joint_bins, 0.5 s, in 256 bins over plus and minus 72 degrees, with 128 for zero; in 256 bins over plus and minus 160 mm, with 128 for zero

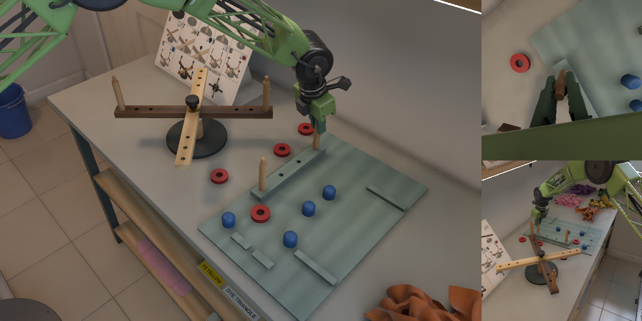R joints 8 54 74 4 38 -13, 1090 -126 93, 25 1 -97, 4 -100 0, 16. Torso joints 666. Base. Camera 562 -791 773, 30 66 -69, 90 -43 -2

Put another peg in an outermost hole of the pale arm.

126 115 139 127 131 131 26 128 128 128 128
